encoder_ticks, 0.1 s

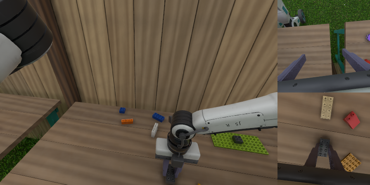R joints 102 20 -124 103 -85 59 81, 413 -83 26, 0 0 -100, -4 -100 0, 30. L joints 118 -11 93 105 63 85 88, 329 501 256, 0 0 -100, 0 100 0, 128. Torso joints 284. Base. Camera 158 10 552, 83 9 -56, 11 -99 0
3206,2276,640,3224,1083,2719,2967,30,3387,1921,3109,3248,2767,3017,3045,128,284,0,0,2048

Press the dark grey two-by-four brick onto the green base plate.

3236,2326,653,3220,1118,2750,2906,0,3387,1920,3109,3248,2767,3017,3046,128,284,0,0,2048
